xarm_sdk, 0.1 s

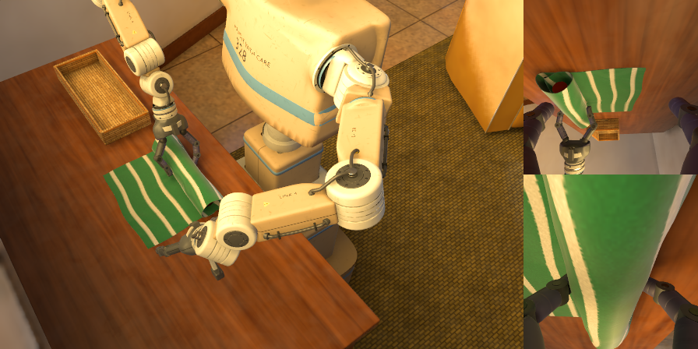R 325 -25 31, 4 42 -91, -100 0 -5, 59, tips 0 -41 146, 0 35 147. L 439 237 126, 0 -65 -76, 100 0 0, 119, tips 0 68 146, 0 -67 147. Base. Camera 627 798 1059, -35 -51 -78, -83 56 0
right.set_servo_cartesian([325.1, -24.8, 30.6, -177.1, 24.5, -88.6])
right.set_gripper_position(398)
right.move_thumb(0.0, -40.7, 146.0)
right.move_index(0.0, 35.0, 147.0)
left.set_servo_cartesian([439.0, 237.1, 125.8, 179.8, 40.4, 90.0])
left.set_gripper_position(803)
left.move_thumb(0.0, 68.3, 145.9)
left.move_index(0.0, -67.4, 146.8)
base.move(0.0, 0.0, 0.0)

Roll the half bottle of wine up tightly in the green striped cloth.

right.set_servo_cartesian([325.1, -24.9, 30.5, -177.1, 24.5, -88.6])
right.set_gripper_position(293)
right.move_thumb(0.0, -34.7, 145.0)
right.move_index(0.0, 26.0, 145.0)
left.set_servo_cartesian([439.2, 237.2, 125.7, 179.8, 40.4, 90.0])
left.set_gripper_position(807)
left.move_thumb(0.0, 68.1, 145.9)
left.move_index(0.0, -68.0, 147.1)
